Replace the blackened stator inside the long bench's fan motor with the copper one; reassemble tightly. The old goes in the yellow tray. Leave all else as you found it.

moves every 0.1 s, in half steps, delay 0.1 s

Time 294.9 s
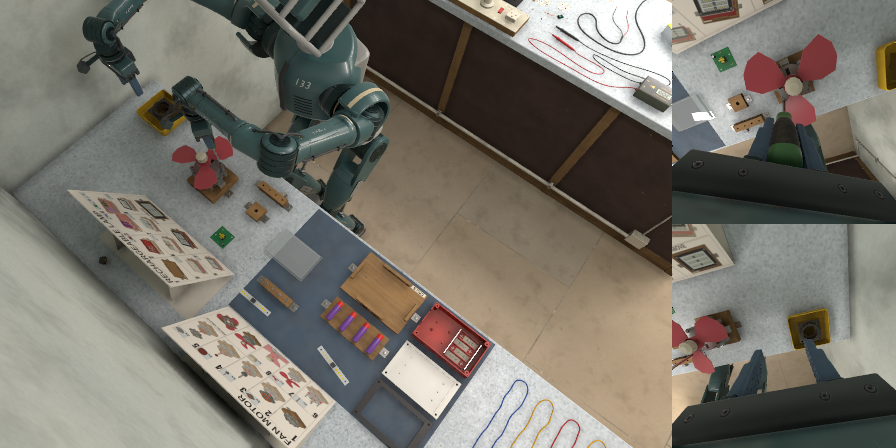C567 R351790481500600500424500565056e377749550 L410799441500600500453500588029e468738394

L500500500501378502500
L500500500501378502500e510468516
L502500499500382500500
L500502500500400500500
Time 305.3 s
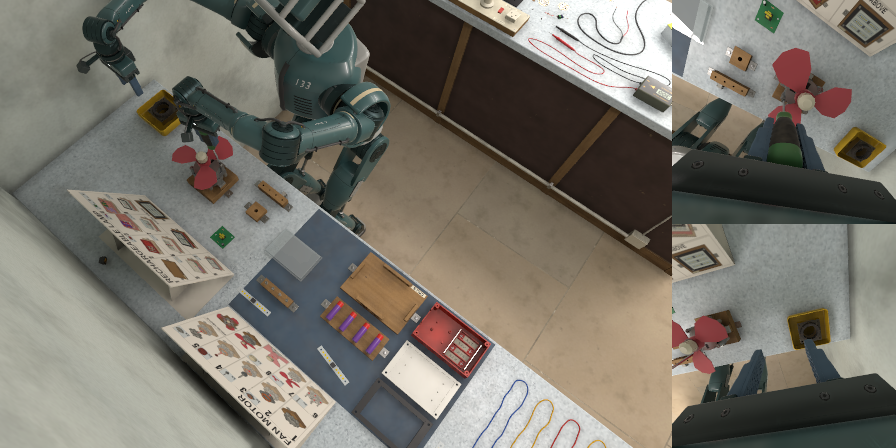C567 R351790481500600500424500565056e377749550 L410799441500600500402500519029e470732398

L500506500500434500500
L500506500500508500500e498500501
L500504500500578500500e495516489
L500504500500614500500
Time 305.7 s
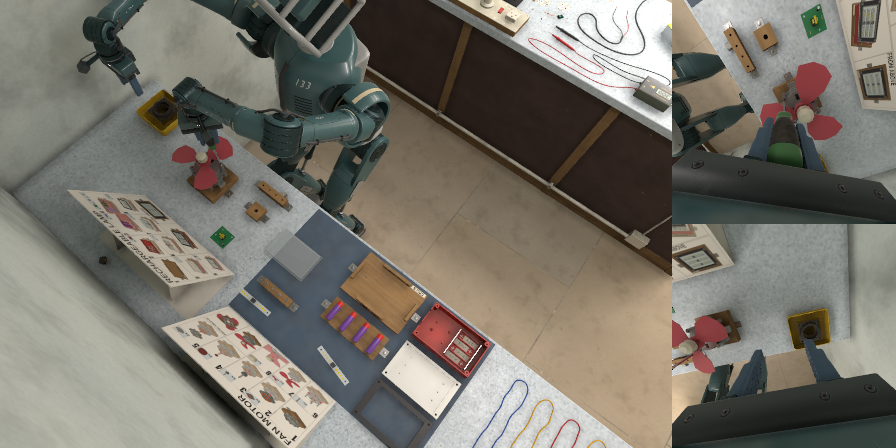C567 R351790481500600500424500565056e377749550 L410800441500600500400500497029e470731398

L500504500500622500500
L499504498502624499500e491534482
L499504498502624499500
L498504501502624499500
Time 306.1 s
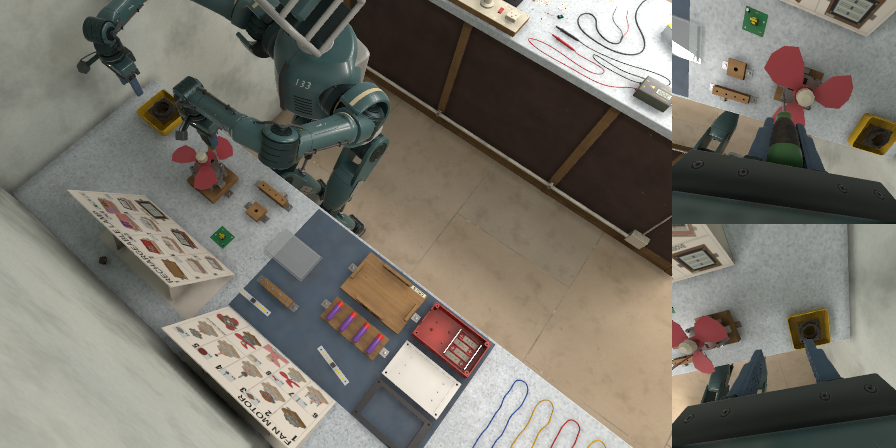C567 R351790481500600500424500565056e377749550 L410800441500600500433500574029e469738394

L498504501500624500500e491530488
L500504500500622500500
L500504500502622499500e495526489
L499504498502624499500
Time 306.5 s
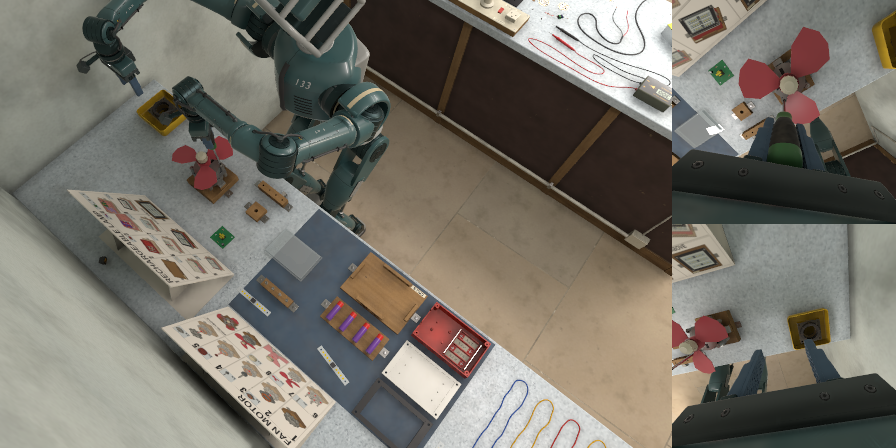C567 R351790481500600500424500565056e377749550 L410800441500600499515501599029e467744392

L499504498502624499500
L500504500500622500500e494524493
L500504500500622500500
L500504500500624500500
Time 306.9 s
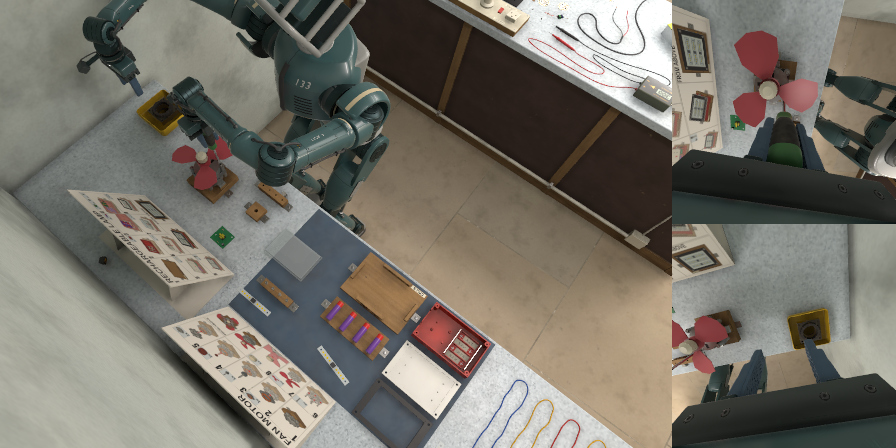C567 R351790481500600500424500565056e377749550 L410800441500600500586500551029e466749391

L499504498502624499500e495522495
L499504498502624499500
L499504498502622499500
L500504500500622500500e497518497
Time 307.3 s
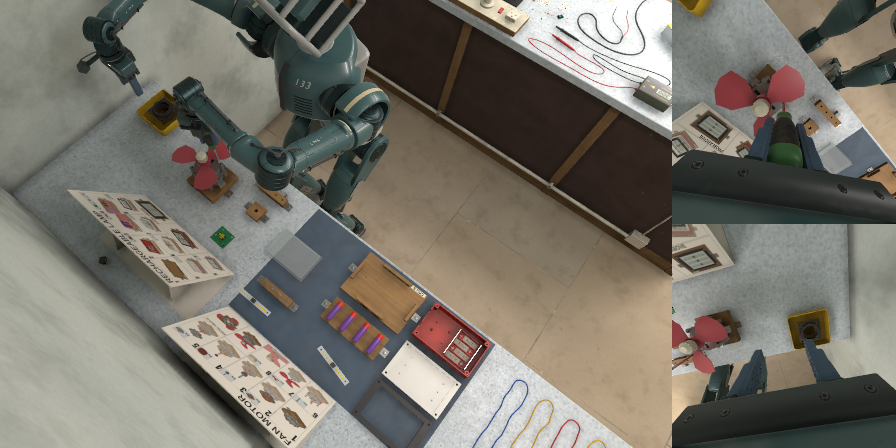C567 R351790481500600500424500565056e377749550 L410800441500600500594500465029e464754390

L500504500500624500500
L499504498500624500500
L499504498502614499500e497518497
L499504498502574499500
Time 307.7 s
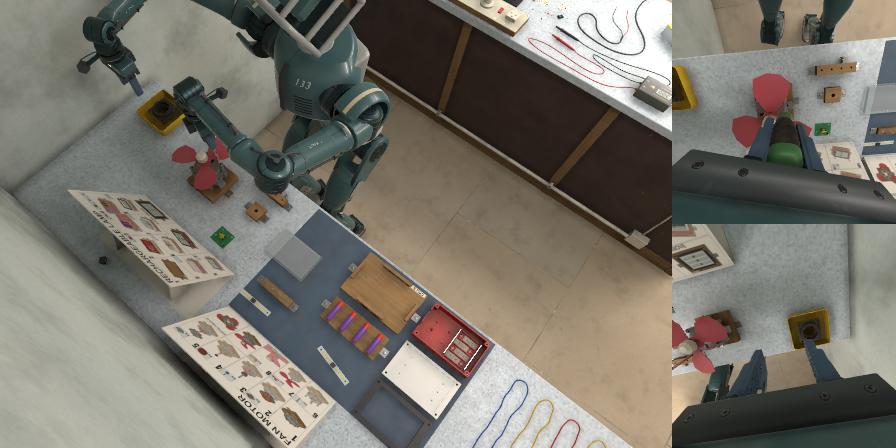C567 R351790481500600500424500565056e377749550 L410800441500600500533500406029e464757390

hold
hold
L500504500500502500500
L500504500500500500500
L500498500500486500500
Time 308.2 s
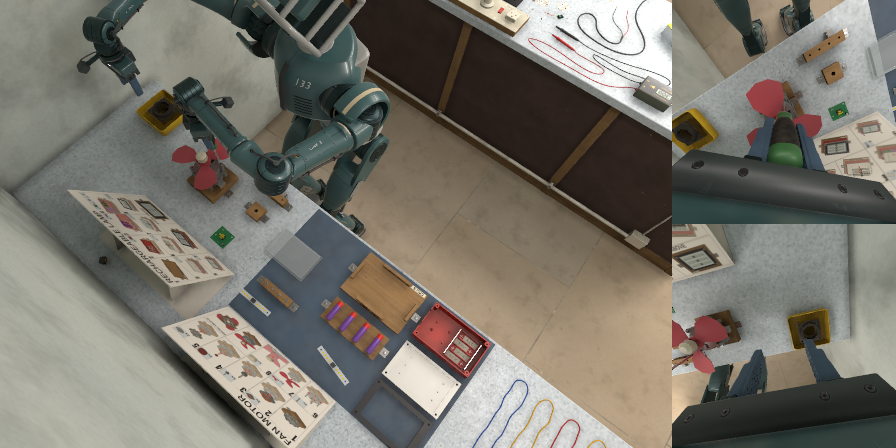C567 R351790481500600500424500565056e377749550 L410800441500600500512500401029e464757390

L500494500500466500500
L500494500500430500500
L500498500500398500500e504484501
L499500498500382500500
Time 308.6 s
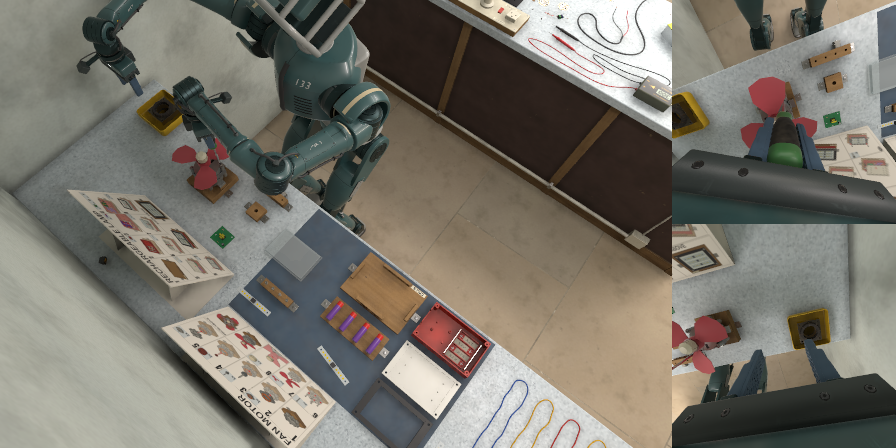C567 R351790481500600500424500565056e377749550 L410799441500600500547500412029e464756390

L499500498498378501500
L500500500498378501500e505478503
L501500502500378500500
L500498500500378500500e505476505
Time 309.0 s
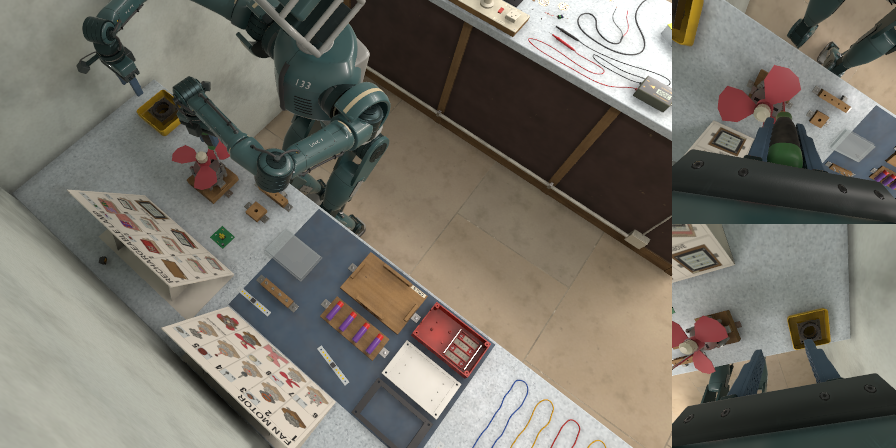C567 R351790481500600500424500565056e377749550 L410799441500600500598500481029e465751390

L499500498500378500500
L498500501498378501500
L500500500500378500500e506474507
L500498500500378500500
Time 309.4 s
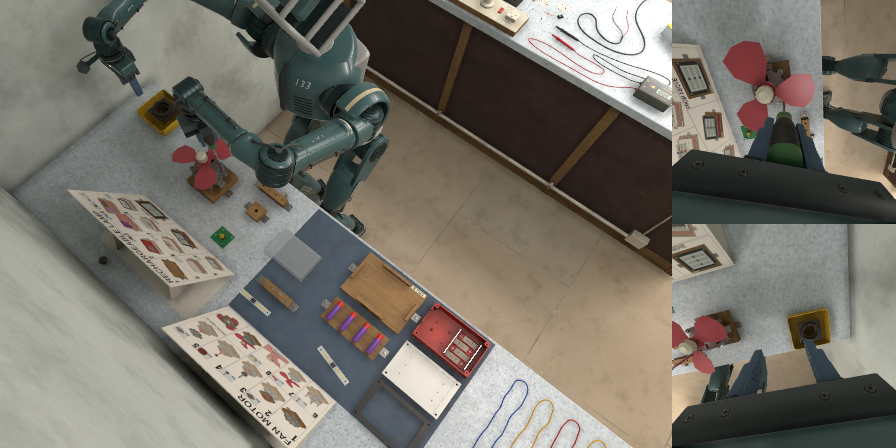C567 R351790481500600500424500565056e377749550 L410799441500600500576500565029e466747391

L500498500500378500500
L500500500500378500500e506474509
L500500500498378501500
L500498500498378501500e509468512
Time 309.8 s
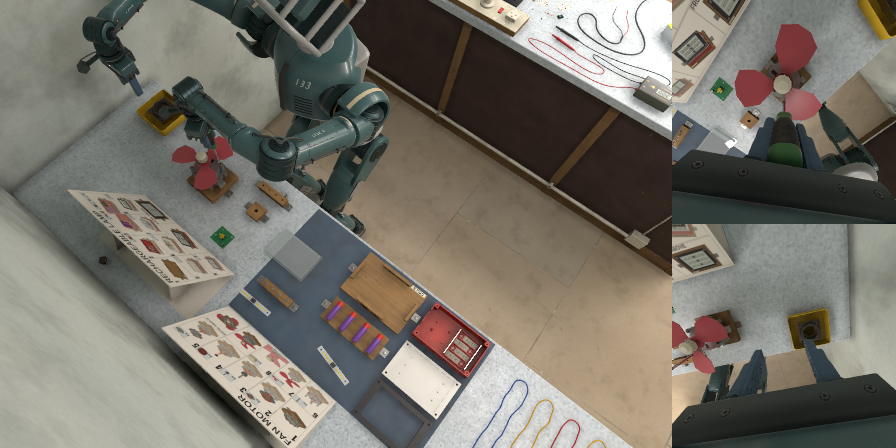C567 R351790481500600500424500565056e377749550 L410799441500600500496500600029e468741393

L500500500500378500500
L500500500501378502500e510470514
L500500500500378500500
L500498500500378500500e509466518
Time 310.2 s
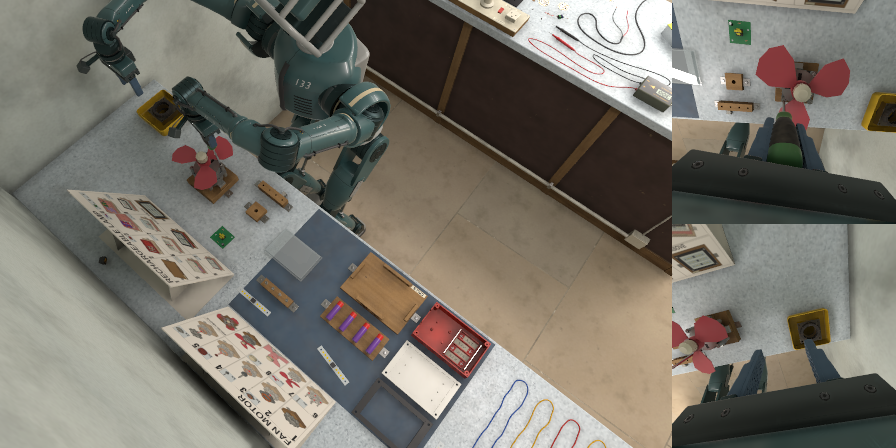C567 R351790481500600500424500565056e377749550 L410799441500600500420500560029e469735396

L500498500498382501500
L502502499498400501500
L502508499500432500500
L500506500500506500500e500502500
